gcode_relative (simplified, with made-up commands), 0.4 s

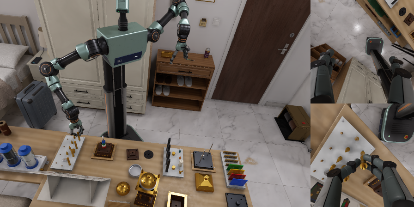R 198 -484 104, 0 0 -100, -10 100 0, 5, tips 0 -12 145, 12 10 147, -12 10 147. L 313 326 581, 0 0 -100, 0 -100 0, 126, tips 0 75 145, 12 -74 147, -12 -74 147. Base. Camera 1280 -697 1377, -56 49 -67, 59 80 9

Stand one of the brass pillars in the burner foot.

T1 G91 G1 X0.1 Y0.2 Z12.5 A0.0 B0.0 C0.0 S0.0
T1 M100 (thumb) 0.0 2.3 -1.2
T1 M100 (index) 0.0 -2.2 -0.9
T1 M100 (middle) 0.0 -1.6 -0.4
T2 G91 G1 X0.4 Y-0.1 Z0.0
